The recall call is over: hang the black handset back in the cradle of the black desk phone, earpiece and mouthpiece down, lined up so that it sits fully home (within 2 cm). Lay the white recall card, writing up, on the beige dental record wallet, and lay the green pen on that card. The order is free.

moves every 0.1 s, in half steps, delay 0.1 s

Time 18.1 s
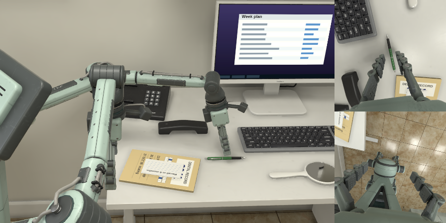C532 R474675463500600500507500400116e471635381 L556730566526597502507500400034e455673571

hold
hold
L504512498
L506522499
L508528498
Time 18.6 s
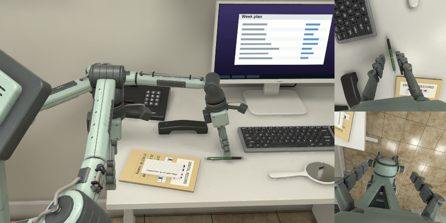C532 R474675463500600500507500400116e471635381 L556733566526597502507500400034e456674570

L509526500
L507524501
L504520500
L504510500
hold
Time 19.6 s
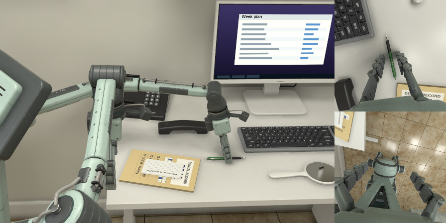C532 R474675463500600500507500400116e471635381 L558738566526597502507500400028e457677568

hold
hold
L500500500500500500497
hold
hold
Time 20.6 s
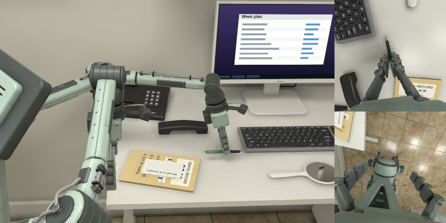C532 R474676463500600500507500400116e471635381 L553727564526596502507500400009e452671573

L404482471498508501500e426490567
L394498469498508501500
L394502469499508503500
L393502467499508503500
L394502469499508503500
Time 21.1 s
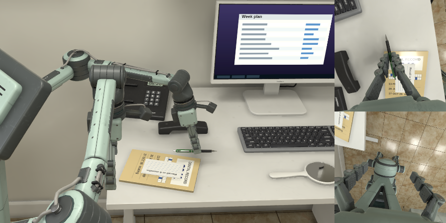C532 R474675463500600500507500400116e471635381 L525725555527596500500501400009e431671589

L397508470499506503500e433502532
L406518470499506503500
L434534479
L466546490
L485542496
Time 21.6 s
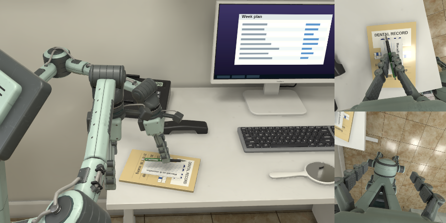C532 R474675463500600500507500400116e471635381 L505732549527596499496501400009e417673595

L496528500
L498514501
hold
hold
L500500500500500500517
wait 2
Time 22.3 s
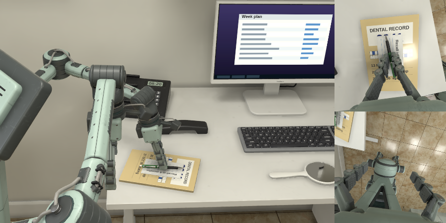C532 R474675463500600500507500400116e471635381 L504736549526597499496500400009e417674595

hold
hold
hold
hold
hold
L500482500
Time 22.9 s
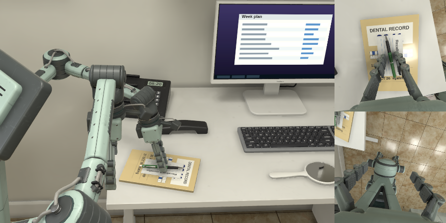C532 R474675463500600500507500400116e471635381 L504736549526597499495500400026e417674595

L498462501
L501438511499500503500
L505422524500498504540
L514428551501496506540
L524448577501496511540e511482495
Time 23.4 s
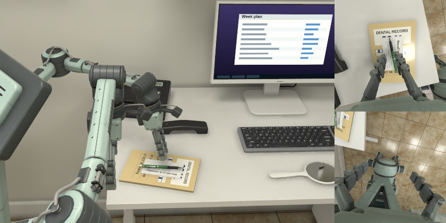C532 R474675463500600500507500400116e471635381 L505721552524597499496500400026e417671595

L530474594500494513540e514482493
L535492599501494515540
L536500601503494514500
L536502601502494513500
L536504601502494513500
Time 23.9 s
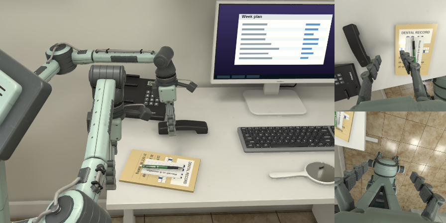C532 R474675463500600500507500400116e471635381 L512716576512599499501499400064e422668593

L536508601502494513500
L532518593503494512500
L529528584504494509500
L520532559
L511532532503498501500e523504487
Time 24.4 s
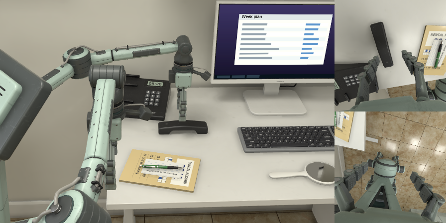C532 R474675463500600500507500400116e471635381 L521719602500600499506499400068e438668585

L504522513
L504508505
hold
hold
hold
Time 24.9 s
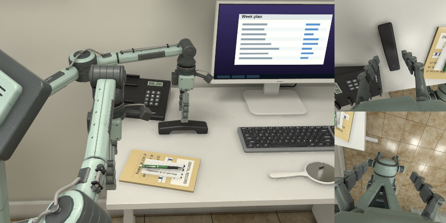C532 R474675463500600500507500400116e471635381 L522724606500600500507500400068e441669583

L499514498
L499530498
L500542500
L500544500502500499500
L500540500
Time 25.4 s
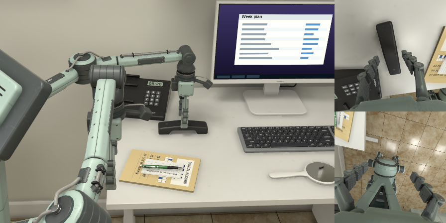C532 R474675463500600500507500400116e471635381 L522732606500600500507500400068e440672584

L500532500
L500518500
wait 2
L500500500500500500463
L500500500
hold
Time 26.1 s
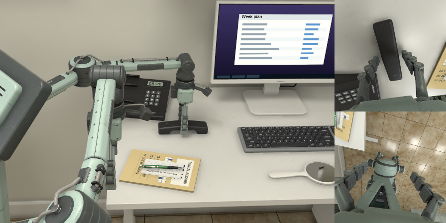C532 R474675463500600500507500400116e471635381 L522736606500600501507501400068e440674584

hold
hold
hold
hold
hold
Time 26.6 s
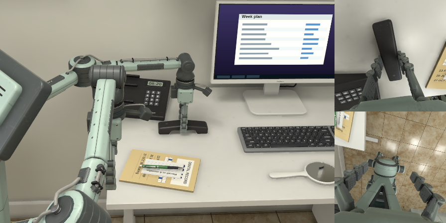C532 R474675463500600500507500400116e471635381 L522736606500600501507501400039e440674584

hold
hold
L500500500500500500490
hold
hold
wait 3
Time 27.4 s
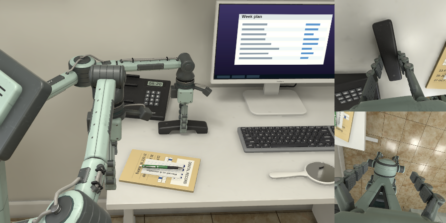C532 R474675463500600500507500400116e471635381 L522736606500600500507500400038e440674584

hold
L500482500
L500462500
L497432504500498500500
L492412506500492500500e495460498
L478412515501482497500
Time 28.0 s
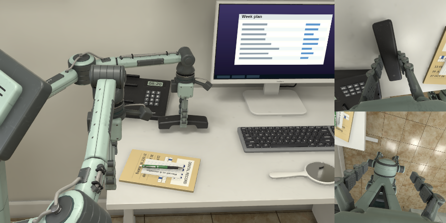C532 R474675463500600500507500400116e471635381 L522728606500600501508500400038e439672584

L466426526502474495500
L460454533501468493500
L458480534499466494500
L457494534501464493500
L457498534502464495500
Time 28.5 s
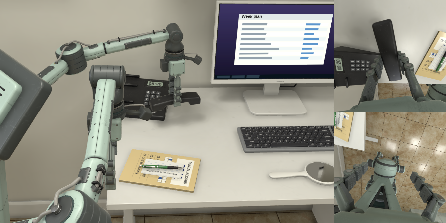C532 R474675463500600500507500400116e471635381 L512712614506600503535500407038e426667591

L457498534502466495500
L458498536504466494500
L457500534504464494500
L455500535505464496500
L457498534505466496500
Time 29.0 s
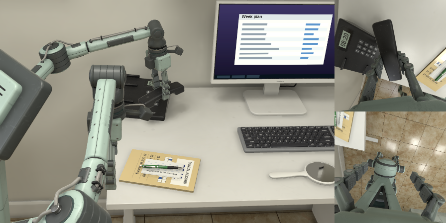C532 R474675463500600500507500400116e471635381 L499712623510599509565500424038e412670597

L457498534505466496500
L455500535505464497500
L455500535505464497500
L458498536507464497500
L457498534507464497500
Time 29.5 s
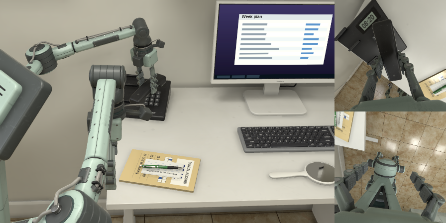C532 R474675463500600500507500400116e471635381 L487712633510598517587500450038e401672599

L457500534505466497500
L455502535505466497500
L453508536508466498500
L453514536506470499500
L463520529504480500500
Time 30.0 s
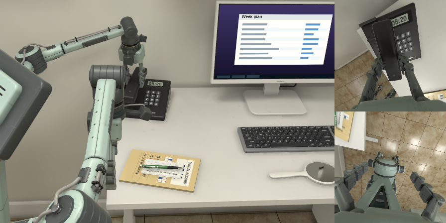C532 R474675463500600500507500400116e471635381 L474713643505596526598500481038e393675600

L477522518503490501500
L488516508
L495506504
hold
hold
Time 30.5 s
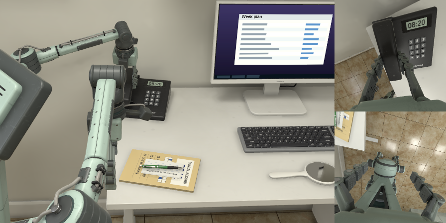C532 R474675463500600500507500400116e471635381 L470717646503596528599501488038e390676600

hold
L501512502
L501524506501500497500
L500526509
L501520506
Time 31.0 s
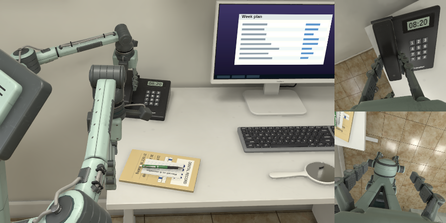C532 R474675463500600500507500400116e471635381 L470721648504596528599500488038e390676600

L500516504
L500516504
hold
L501502502
hold
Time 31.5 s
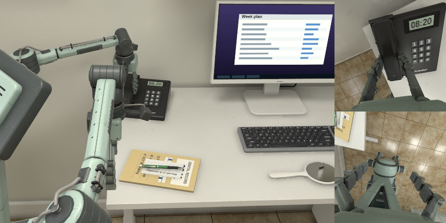C532 R474675463500600500507500400116e471635381 L470724648503596528599500488038e390677600

hold
L501502502500500500525
hold
hold
hold
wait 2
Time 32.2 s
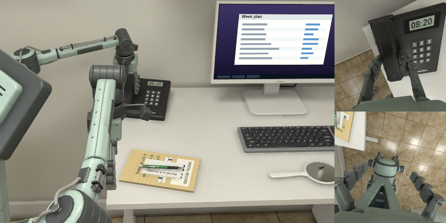C532 R474675463500600500507500400116e471635381 L470725649503596528599500488063e390677600

hold
hold
L498492496
L498478492
L497456490
L499432489
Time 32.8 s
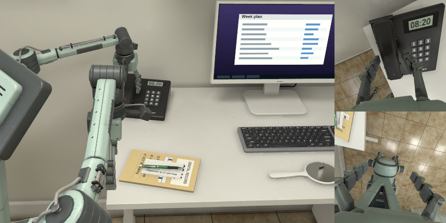C532 R474675463500600500507500400116e471635381 L470721647503596528599500488063e390676600

L501414488
L505404491
L513410485500500500540
L524424471500500500540e537472493
L528446466501500502540
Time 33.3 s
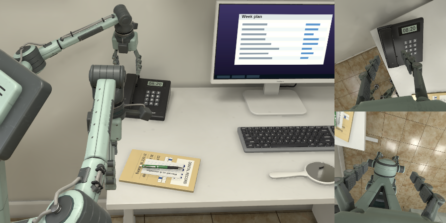C532 R474675463500600500507500400116e471635381 L471700645504596528599499488063e395673599

L527472469501500502540
L518496478500500500540
L508502489500500500538
hold
L500500500
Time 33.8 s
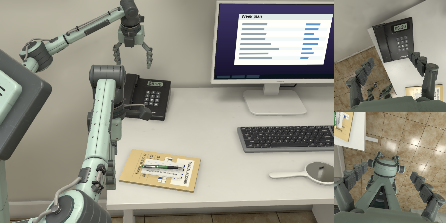C532 R474675463500600500507500400116e471635381 L477693638503596528599500488107e400670599

hold
hold
hold
hold
hold
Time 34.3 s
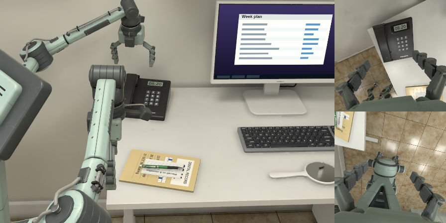C532 R474675463500600500507500400116e471635381 L477693638503596528599500488116e400670599

hold
hold
hold
hold
hold
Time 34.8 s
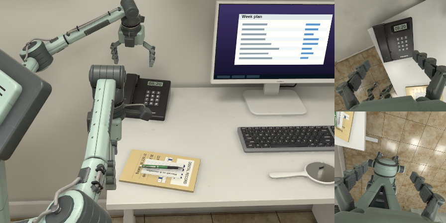C532 R474675463500600500507500400116e471635381 L477693638503596528599500488116e400670599

done
